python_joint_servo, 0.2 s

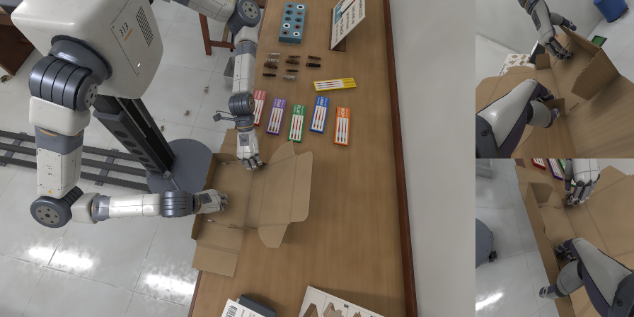R joints -23 39 5 119 51 -68 -29, 342 -317 824, -12 -11 -99, 74 65 -16, 81, tips 16 -1 125, 21 92 125, 4 98 124, -13 88 122, -28 89 109. L joints 60 15 -99 92 36 -32 4, 465 -131 848, 34 -10 -93, -3 99 -12, 0, tips 16 -45 121, 19 -57 124, 4 -58 124, -12 -58 121, -28 -60 109. Torso joints 782. Base. Camera 518 -500 1676, -11 41 -90, 98 20 -3
right.servo_j([-0.409, 0.684, 0.095, 2.075, 0.889, -1.185, -0.513])
right.gripper.move(0.081)
right.move_thumb(0.016, -0.001, 0.125)
right.move_index(0.021, 0.092, 0.125)
right.move_middle(0.004, 0.098, 0.124)
right.move_ring(-0.013, 0.088, 0.122)
right.move_little(-0.028, 0.089, 0.109)
left.servo_j([1.046, 0.266, -1.730, 1.606, 0.628, -0.550, 0.076])
left.gripper.move(0.000)
left.move_thumb(0.016, -0.045, 0.121)
left.move_index(0.019, -0.057, 0.124)
left.move_middle(0.004, -0.058, 0.124)
left.move_ring(-0.012, -0.058, 0.121)
left.move_little(-0.028, -0.060, 0.109)
torso.move(0.782)
base.move(0.000, 0.000, 0.000)

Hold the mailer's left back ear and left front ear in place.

right.servo_j([-0.388, 0.702, 0.072, 2.049, 0.909, -1.206, -0.539])
right.gripper.move(0.078)
right.move_thumb(0.015, -0.001, 0.125)
right.move_index(0.021, 0.091, 0.125)
right.move_middle(0.004, 0.095, 0.125)
right.move_ring(-0.013, 0.087, 0.122)
left.servo_j([0.882, 0.277, -1.642, 1.675, 0.223, -0.669, 0.165])
left.move_thumb(0.019, -0.068, 0.109)
left.move_index(0.020, -0.040, 0.117)
left.move_middle(0.005, -0.052, 0.122)
left.move_ring(-0.012, -0.055, 0.120)
left.move_little(-0.027, -0.058, 0.109)
